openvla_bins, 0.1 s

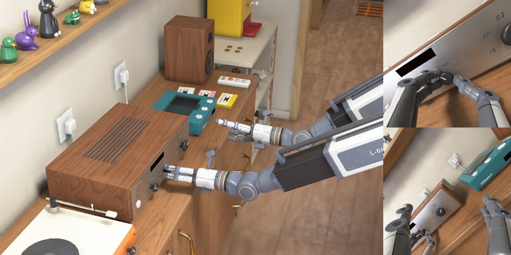R 110 4 1724, -93 -15 35, 30 28 91, 126, tips 0 -76 146, 12 74 146, -12 74 147. L -63 131 1619, -93 -14 34, 33 11 94, 19, tips 0 19 145, 12 -18 146, -12 -16 145. Camera 1718, 0 -86 -50

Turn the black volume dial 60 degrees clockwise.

128 128 128 128 128 128 255 128 128 128 128 128 128 128 128 128 129 128 128 128 128 128 8 128 131 129 128 126 129 128 126 129
